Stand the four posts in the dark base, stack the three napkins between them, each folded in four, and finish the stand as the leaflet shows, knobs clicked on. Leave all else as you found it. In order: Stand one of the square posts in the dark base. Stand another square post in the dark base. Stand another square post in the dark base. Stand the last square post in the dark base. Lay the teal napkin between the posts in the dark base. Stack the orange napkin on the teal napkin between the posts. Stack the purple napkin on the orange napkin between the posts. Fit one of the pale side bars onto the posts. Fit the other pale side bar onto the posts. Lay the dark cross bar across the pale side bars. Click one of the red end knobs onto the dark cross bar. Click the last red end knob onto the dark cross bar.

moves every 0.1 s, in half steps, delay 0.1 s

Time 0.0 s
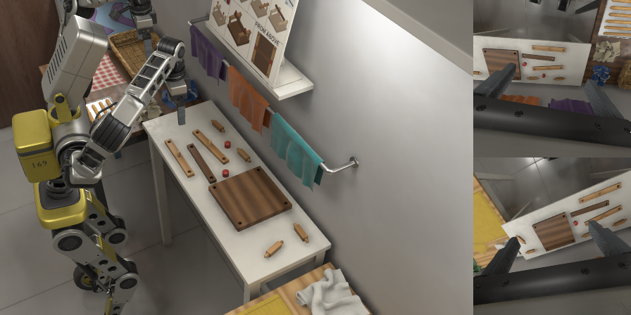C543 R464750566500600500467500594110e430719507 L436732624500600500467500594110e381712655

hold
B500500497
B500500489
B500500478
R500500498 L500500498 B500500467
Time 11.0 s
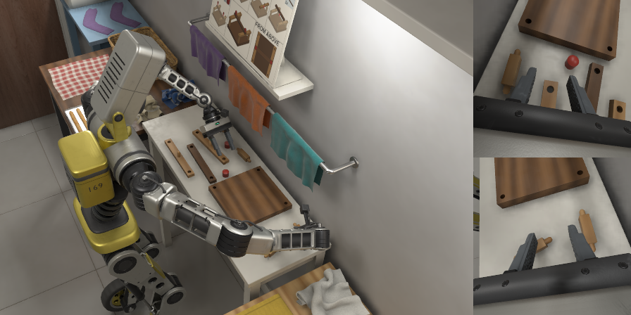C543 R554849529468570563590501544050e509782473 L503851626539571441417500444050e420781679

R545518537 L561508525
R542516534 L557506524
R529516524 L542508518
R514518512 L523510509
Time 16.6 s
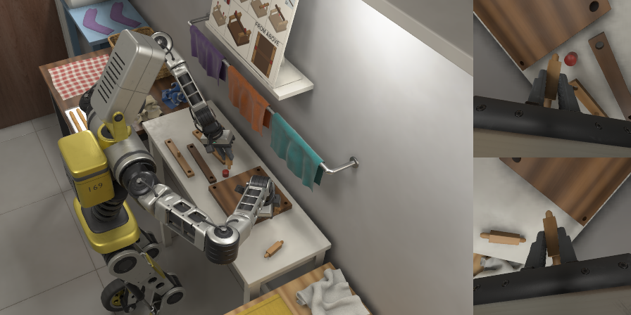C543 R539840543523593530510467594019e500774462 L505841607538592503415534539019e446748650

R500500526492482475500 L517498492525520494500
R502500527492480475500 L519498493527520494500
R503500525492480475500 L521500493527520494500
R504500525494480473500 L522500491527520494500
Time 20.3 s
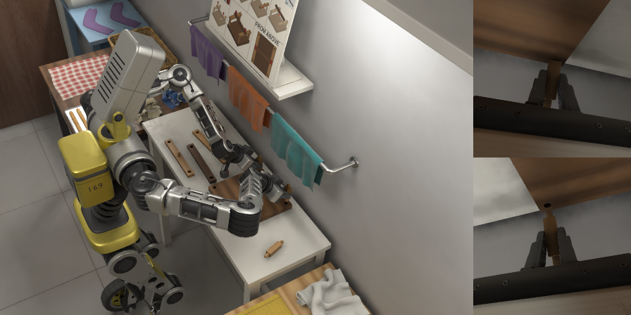C543 R555845568562570535452499588019e514776484 L532851609562571534452500588019e461770636

L500506500e500506502
L500506500
hold
R500500500 L500508500
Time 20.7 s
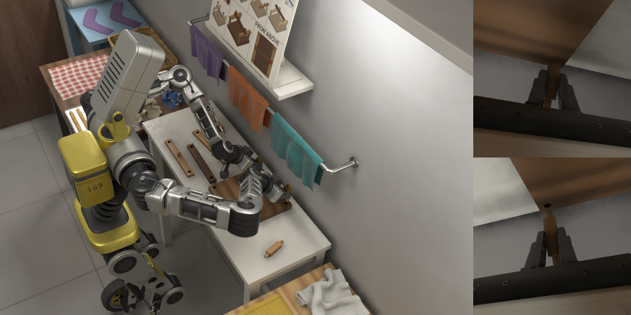C543 R555845568562570535452499588019e514776484 L532852609562570534452500588019e461772637

L500510500
L500500500
hold
hold
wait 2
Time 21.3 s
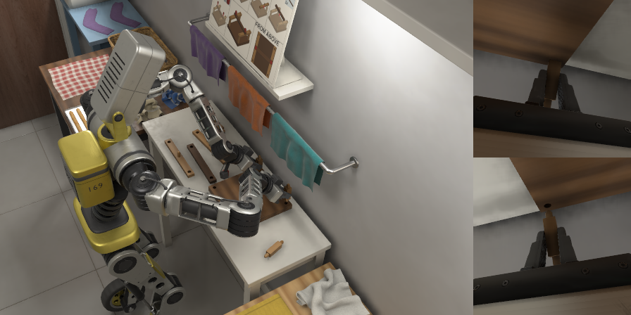C543 R555845568562571535452499588019e514776484 L532852609562571534452500588019e461771637

hold
R500502500
R500506500
R500508500498500500500
R500510502
R500512500
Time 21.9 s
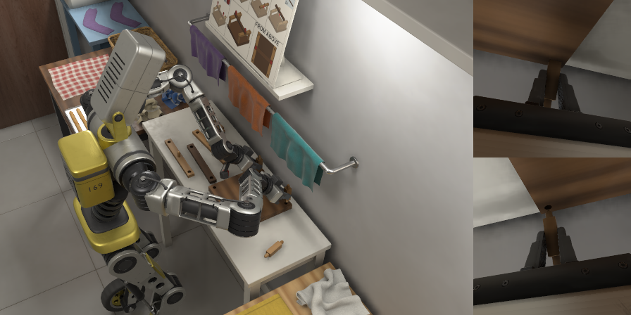C543 R555846568562571534452500588019e514776484 L532852609562571534452500588019e461771637

R500512500
R500512500
R500512500
R500514500
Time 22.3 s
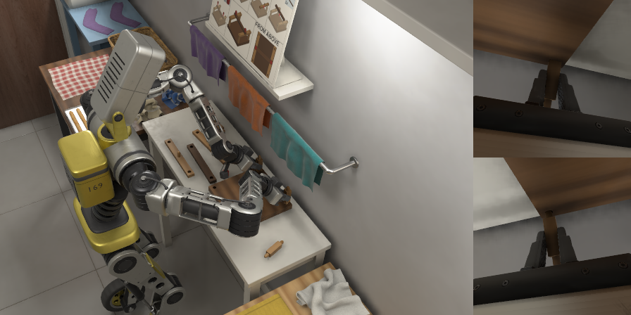C543 R555848568562571534452500588019e515777485 L532852609562571534452500588019e461771637

R500516500 L502502500
R500510500
R500506500
R502508500
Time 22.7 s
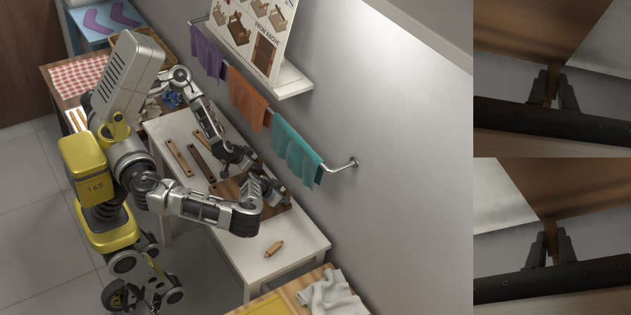C543 R555851568562571534452500588019e515779485 L532852609562571534452500588019e461771637

hold
R500506500
R500508500
R500510500
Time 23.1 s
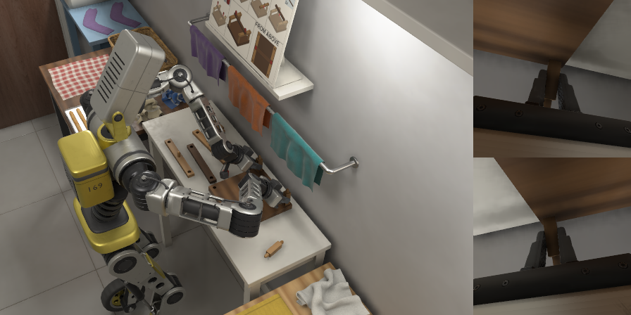C543 R555851568562571534452500588019e515779485 L532852609562571534452500588019e461772637

hold
R502502500500500500500
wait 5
R502502500500500500531 L502502500500500500531
hold
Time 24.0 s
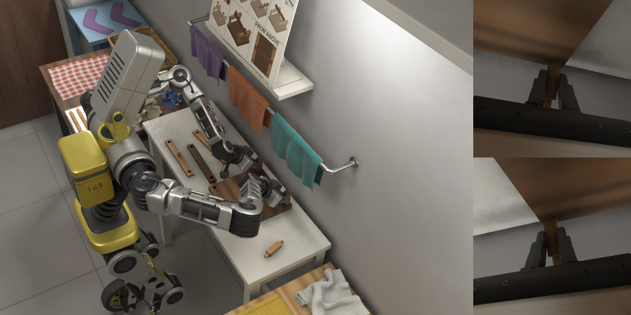C543 R555851568562571534452500588019e515779485 L532852609562571534452500588019e461772637

hold
hold
hold
hold
R496496499 L492492497
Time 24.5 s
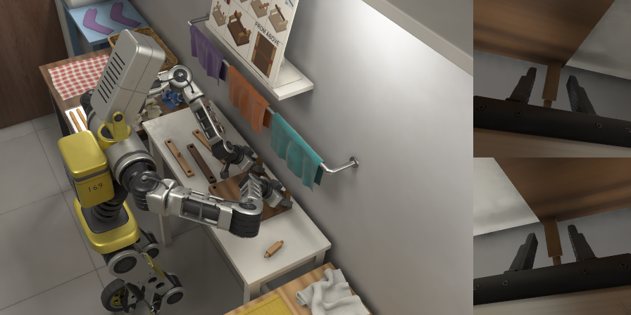C543 R555852568562571534452500588050e515779485 L533852609562571534452500588050e461772637

R492492497 L483484491
R491488495 L474478486
R489486492 L468476483
R485484492 L468476483496496501500
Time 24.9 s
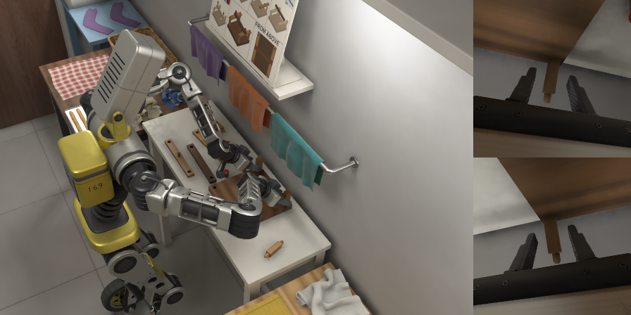C543 R554850567562571534452500588050e515779484 L528848607562571534452500588050e460769637

R483484490 L467480487490492503500
R483486491 L464484495483486504500
R483488491 L461488504477482505500
R483490491 L458492514473480506500
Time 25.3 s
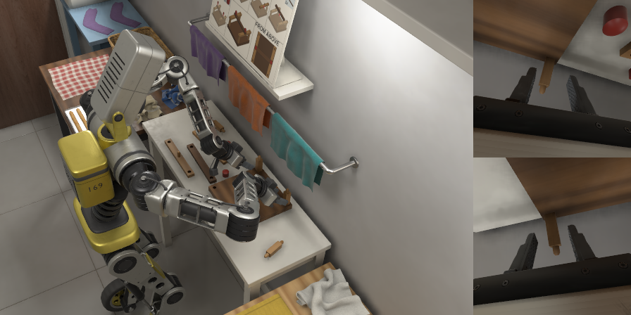C543 R550846565562570534452500588050e513778481 L521844605558575531445508583050e458765640

R481494489 L454492522473480506500
R484496484500496502500 L454492528473480504500
R487498478500494502500 L453494534475480504500
R488498472500494500500 L457496534475480506500
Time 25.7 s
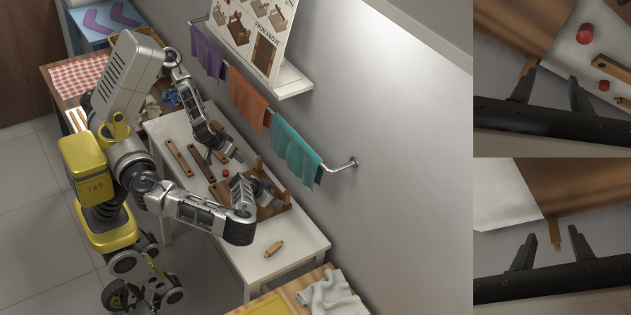C543 R547845562561571535450500587050e511777477 L511842610551583524433521571050e452764651

R490498468500494500500 L459498534473480506500
R494498461500492500500e467512451 L463500535473478506500
R496498455500492500500 L467500534475480506500
R499500451500494500500 L474502529475480506500
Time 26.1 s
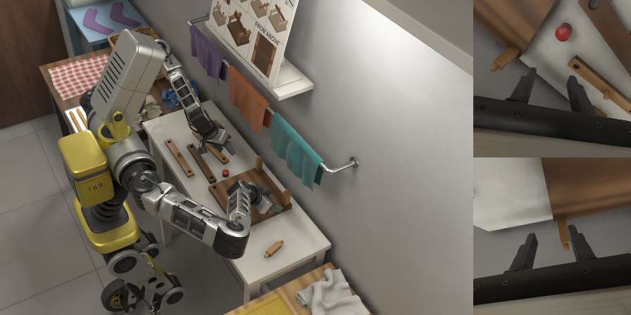C543 R544845554559571538446500584050e506778468 L502842618544589514422530554050e441764664

R501500452500494500500 L474504529473480506500
R501500452500494500500 L476502529473480504500
R499498451500494500500 L476502527475480504500
R499498453500494500500 L476502525475480506500
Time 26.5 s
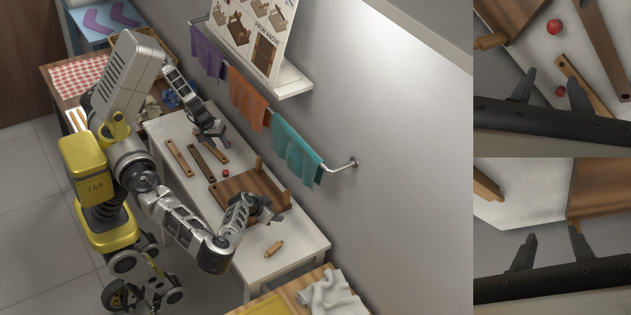C543 R544844544557571541442500581050e496780457 L496842624539592502414536535050e430767673

R500500458500494500500 L476502525473480506500
R499502464500494500500 L478504527473480506500
R497502465500494500500 L478504525475480506500
R497504465500494500500 L478504525475480504500e451506517
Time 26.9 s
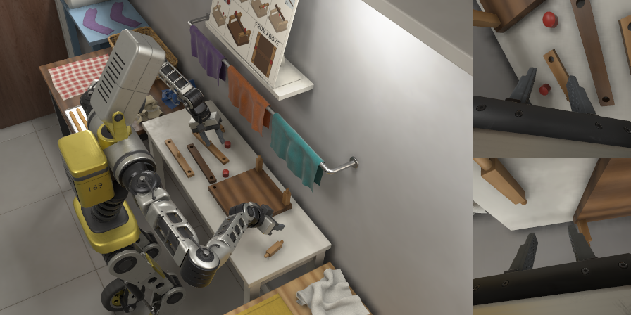C543 R544844536556571544438500579050e485782450 L492843629536593491409537517050e419771679

R497508467500496500500 L478504527475480504500e451510515
R495512467500496500500 L480502527473480506500
R495514467500496500500 L480504527473480506500
R496516469500496500500 L480504529475480504500
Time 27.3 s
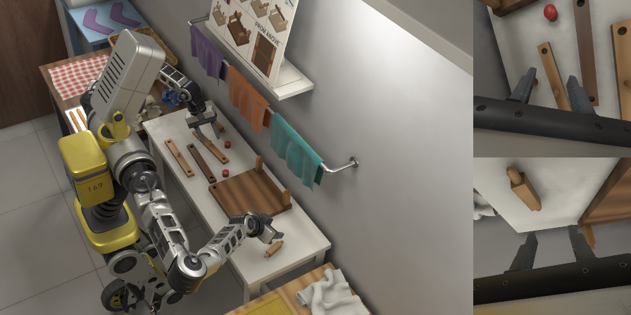C543 R543846528554571546435500576050e478783445 L487843636534591476406533493050e409773682

R496516471500494500500 L478504529475480504500
R496516475500494500500 L479506531473480506500
R495518479500496502500 L479506531473480506500
R496516483500496502500 L479506533475480504500
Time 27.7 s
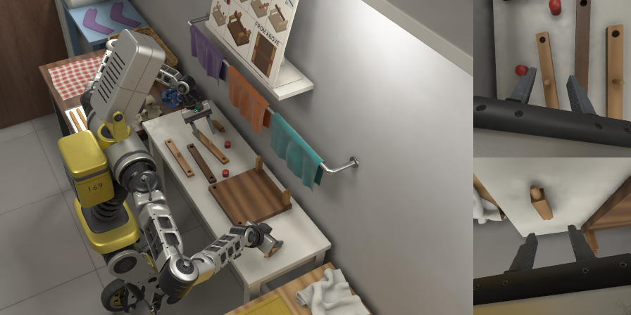C543 R542850522552571548432500573050e472783443 L482844642535586464408526472050e398777684

R497514490500496500500 L479506535475480504500
R499514496 L478506537473480506500
R500514498498498500500 L480508540473480506500
R500512500e512492502 L490520555475480506500
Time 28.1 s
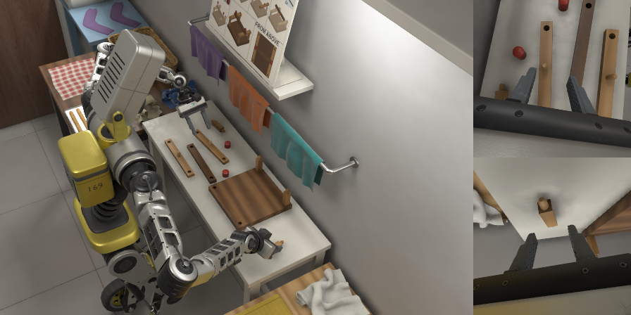C543 R541853520550571549430500572050e472783443 L477846650538580453412515454050e389781684

R500512500 L504530571475480504500
R500514502 L524532572477484505500
R502512502 L539526564481488503500
R502512500 L553518556490492503500e565516497
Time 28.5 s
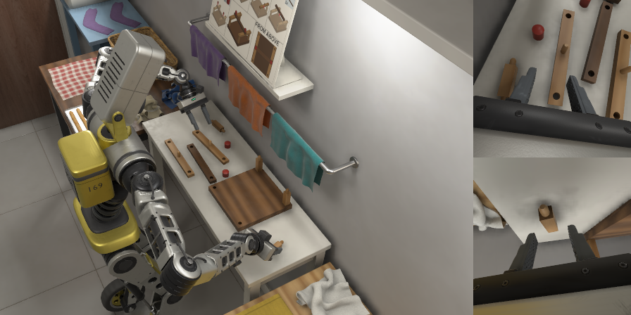C543 R541856520550571549430500571050e474782444 L480851665542572444419502441050e389785684

R502512500 L559510551e572510494
R502510502 L551508538
R502510502 L535512525
R502510502 L518516513
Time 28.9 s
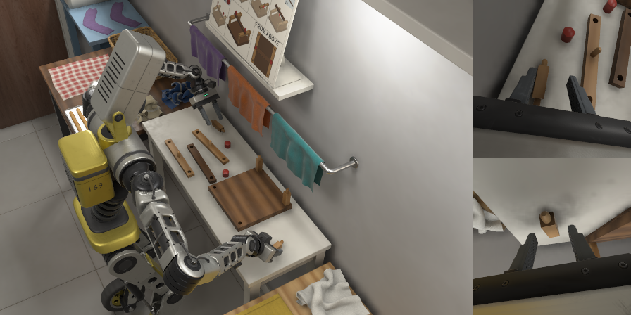C543 R542858520550571549430500572050e475782444 L491854674542570443420499440050e403789683

R504510503 L507520505
R504510503 L504522503
R504508503 L502524502
R504506503 L500520500
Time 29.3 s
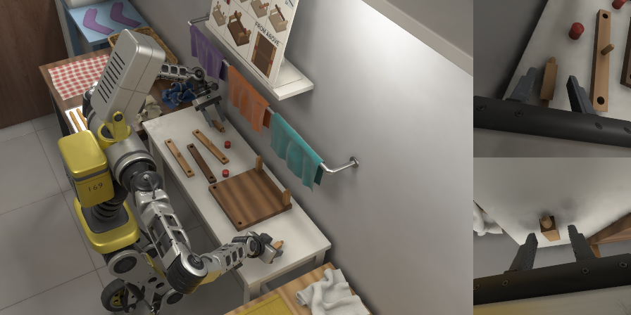C543 R543860521550571549430500571050e478782445 L493858675543571443420500440050e408792682

R502506502 L500514500
L500508500
L500504500
hold
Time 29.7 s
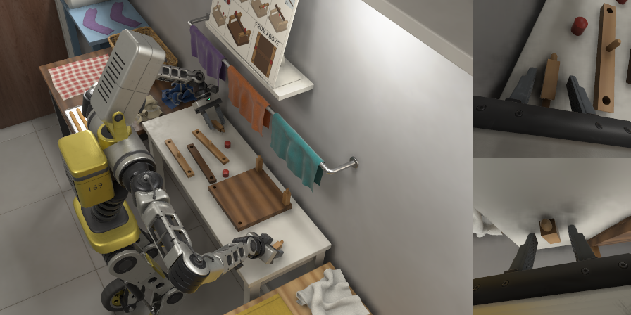C543 R543861521550571549430500572050e479783446 L493861675543571444420500439050e408793681

hold
R500500500500500500460 L500500500500500500460
R500500500500500500460 L500500500500500500460
R500500500500500500470 L500500500500500500464
hold
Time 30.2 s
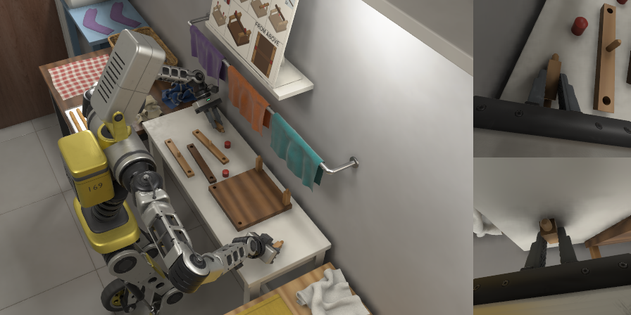C543 R543861521550571549430500572019e479783446 L493861675543571444421500439019e408793681

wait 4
R500494500 L500494500
R500486500 L500486500
R500480500 L498478500
R500476500 L494474497
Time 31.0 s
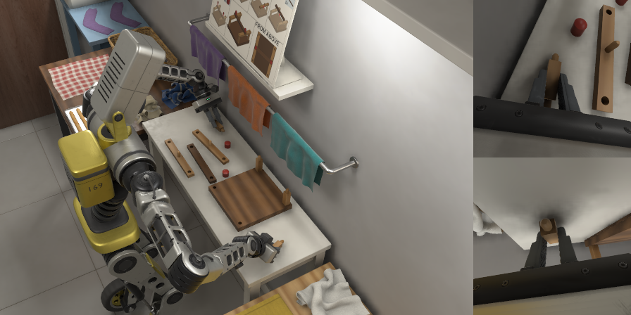C543 R543860521550571549430500571019e478782446 L493860675543571444420500439019e408793682

R500472500 L491472495
R500472500502502502500 L482472485
R498478500503508510500 L456474465
R498482500503516519500 L435476444
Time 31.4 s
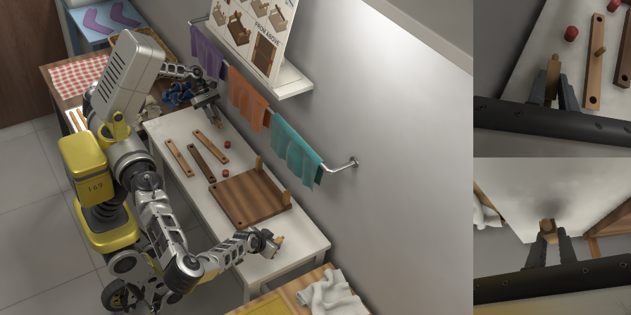C543 R543854521550571549431499572019e475782444 L491854674543571444421500439019e403789683

R496482499503520523500 L434480438502502498500
R496482501503520525500 L447482444504506499500e441474502
R493484503504518525500 L466484453512512498500e466478499
R492484503504518525500 L481486463521518497500
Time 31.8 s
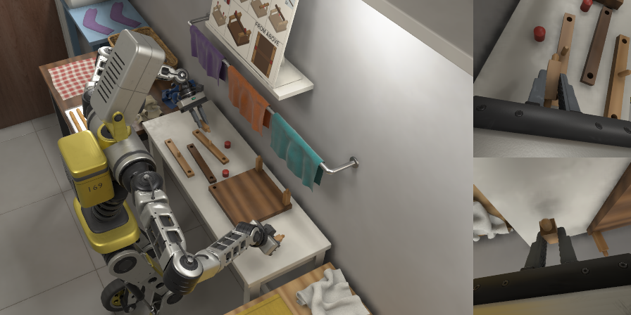C543 R542850521544578544442487580019e475782444 L478850662543572445420502440019e388784684

R492484503503520525500 L489488466527520496500
R492488503503520525500 L493490467527520494500
R492488503503520525500 L497488467527522494500
R491486505504520525500 L499488467525522496500
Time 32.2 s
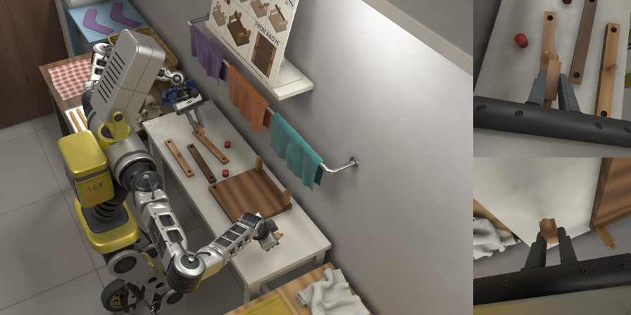C543 R540847522535584541458475587019e477781445 L475847654539579453413515454019e385781684

R489488506504520525500 L501488468525520496500
R489488505503520525500 L501490466527520496500
R487490504503520525500 L503488466527520494500
R489492506505518523500 L505488466527520494500
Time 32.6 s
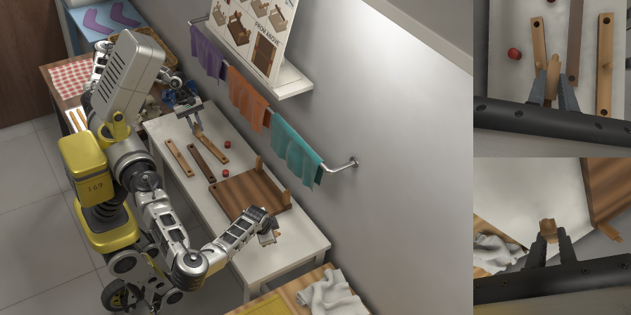C543 R538844523525589539477467591019e480781446 L475844647535586464407526472019e388779684

R489492508505518523500 L507490467527520496500
R487494506503520525500 L509492465525520496500
R487496506503520525500 L509492465525522496500e545478496
R487496508503520525500 L509492465527522494500
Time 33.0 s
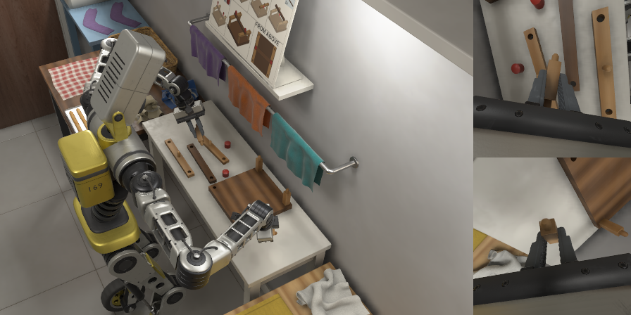C543 R535843524514591538497462592019e482781448 L476842639534591477406533493019e395776684

R489498508503520525500 L509492465527520494500
R487498508504518525500 L509494465525520496500
R485500508504518525500 L509494465525520496500
R485500508505520523500 L509494463527520494500
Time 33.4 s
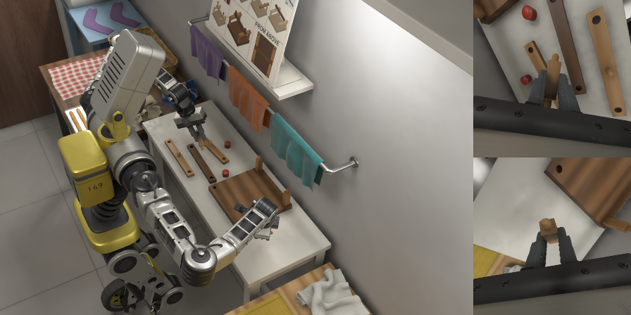C543 R532842526503592539518461590019e485781449 L478841632535593489408537515019e405771683

R485500508503520523500 L509496463527520494500
R484498510503520525500 L507498463527520494500
R484498512504520525500 L507500463525520494500
R482498512504520525500 L508500461525522496500
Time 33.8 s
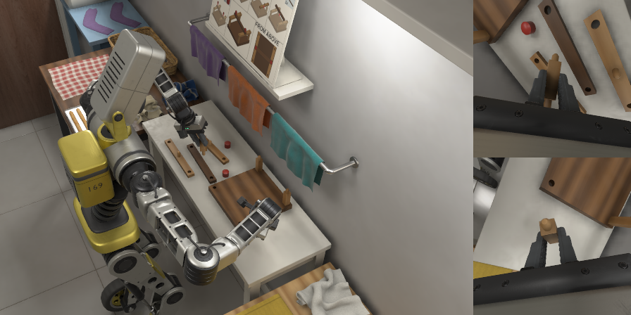C543 R529842528493590542539464585019e487780450 L480840624539592503414536536019e418768679

R482500512503520525500 L506500458527522496500e570482460
R482500514503518525500 L506500456527520494500e574480450
R482498514504518525500 L507500454527520494500
R482498514504520525500 L509500455527520496500
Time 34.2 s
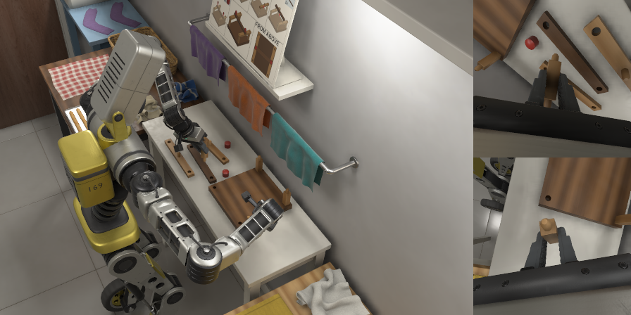C543 R525842531483587546557470577019e488781451 L481840615544588514423530556019e433765670

R482498516503520523500 L509500455527520496500
R483498518503520523500 L511502455525520494500
R483498518504520525500 L511502455525520494500
R483498518504520525500 L513502455527520496500
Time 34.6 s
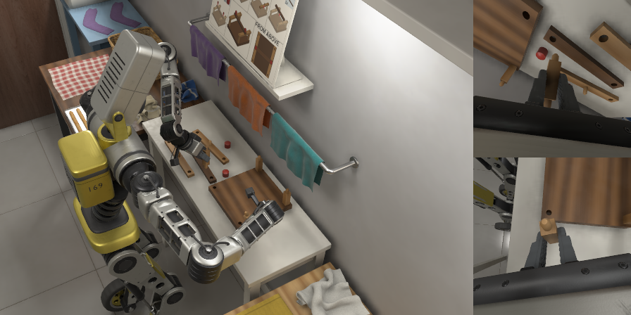C543 R521841534475582552572480566019e489781452 L483840605551582524434520572019e448763656

R483498520504520525500 L514502458527522496500
R483496522503518523500 L516502460525520496500
R485498522503516521500 L518504462523518495500
R487500522503514519500 L517506464519514495500
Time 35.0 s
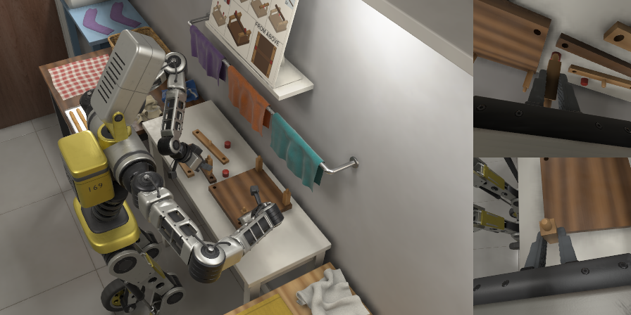C543 R518841538468575559584493554019e490782453 L486840595558575532446507584019e458763640

R489510523502510512500 L517514468510508497500
R489518523 L514520474
R489518519 L511518481
R492514513 L508512485
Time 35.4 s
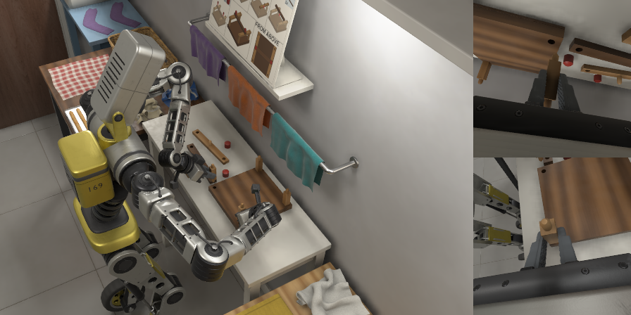C543 R515843543466571562588500548019e492782454 L490843588562570534452500588019e462765630

R495508505
L500502498
hold
hold
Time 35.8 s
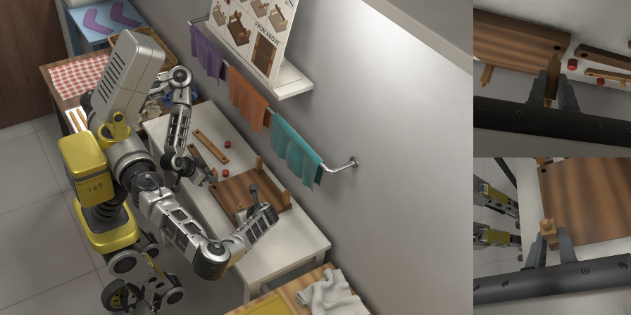C543 R514845545466571562588500548019e493783455 L491845587562571534452500588019e463767628

hold
R502502500 L500502500
R502506500 L500508500
R500510500 L502512500
R500512500e508494503 L502512500
R500512500 L500510500
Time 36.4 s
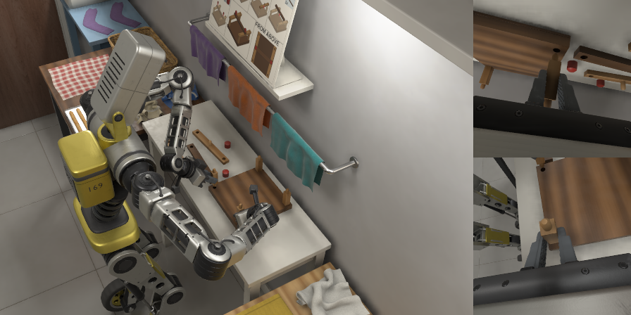C543 R514846545466571562588500548019e493783455 L491846587562571534452500588019e463768628

R502510500 L498510500
R500512500 L498512500
R500512500 L500512500
R500512500 L500510500
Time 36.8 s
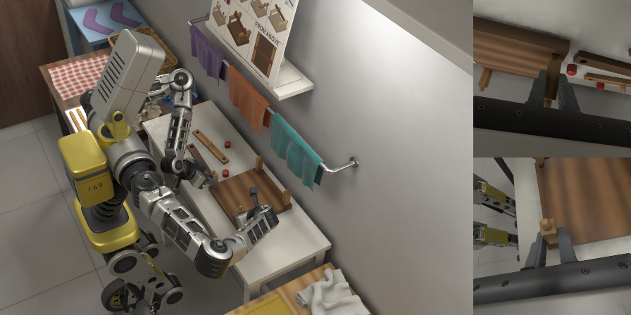C543 R514848545466571562588500548019e494782456 L491849587562571534452500588019e464769627

R500510500 L502510500
R500508500 L502510500
R500508500 L500508500
R500506500 L500506500
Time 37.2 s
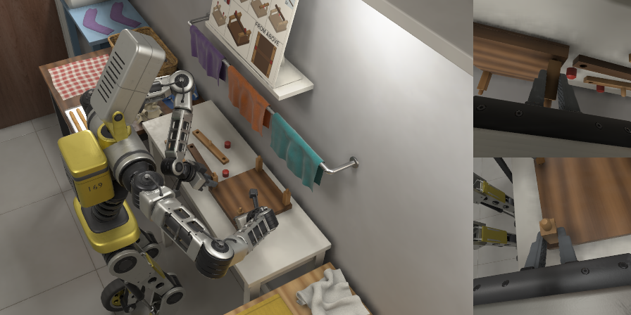C543 R514851545466571562588500548019e495783457 L491851587562571534452500588019e464771627

R500506500 L500506500
L500506500
R500506500 L500506500
hold
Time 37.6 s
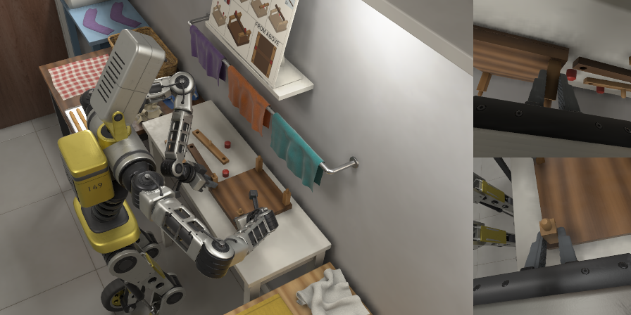C543 R514852545466571562588500548019e495783457 L491852587562570534452500588019e464771626

R500508500 L502508500
hold
R502500500 L502500500
hold
R500502500
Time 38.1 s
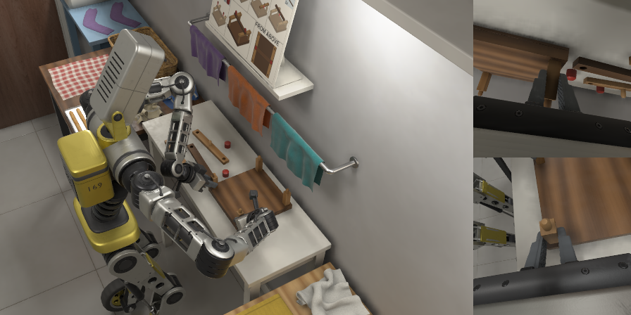C543 R514852545466570562588500548019e495783457 L491852586562570534452500588019e464771626

hold
hold
hold
R500502500500500500525 L500502500500500500525
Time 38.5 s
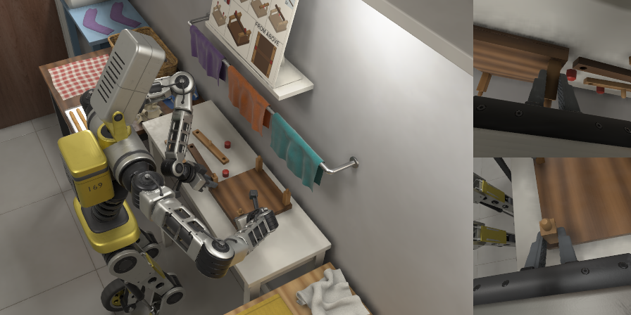C543 R514852545466571562588500548019e495783457 L491852586562571534452500588019e464771626

hold
L500500500
hold
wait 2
R503490494 L500482500
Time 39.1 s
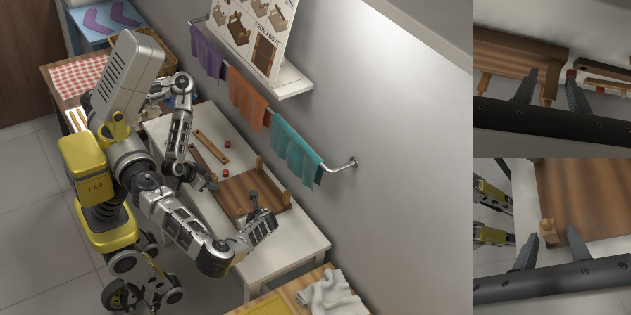C543 R514852545466571562588500548044e495783457 L491852586562571534452500588044e464771626

R506482489 L500460500
R511472481 L500438500
R514466476 L500426500
R514460472 L500434498496498501500
